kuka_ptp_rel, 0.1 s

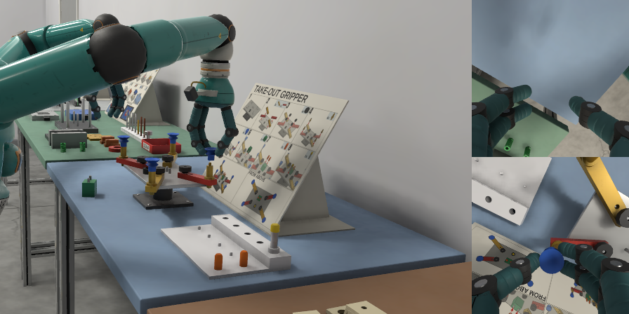R joints 133 65 -85 84 110 -96 -80, 563 -188 998, 0 1 -100, -62 78 0, 18, tips 0 -18 145, 12 17 147, -12 16 147. L joints 134 104 -81 121 -64 101 -94, 392 335 1004, 0 0 -100, -78 -63 0, 41, tips 0 30 145, 12 -29 146, -12 -29 146. Torso joints 366. Base. Camera 250 -1367 1217, 29 94 -19, 96 -29 5

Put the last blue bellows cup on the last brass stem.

R: PTP_REL {A1 -0.04, A2 -0.25, A3 0.07, A4 -0.07, A5 -0.04, A6 0.03, A7 0.18}
R: GRIP(2.7)
L: GRIP(41.2)
